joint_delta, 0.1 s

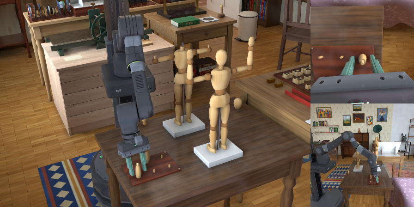R joints 4 72 48 6 46 -23, 788 -95 778, 25 6 -97, 26 -97 0, 42. Torso joints 466. Base. Camera 1894 -256 1638, -87 19 -46, 24 97 -5

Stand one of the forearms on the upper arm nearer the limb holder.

R499510494502491499500 B500500500
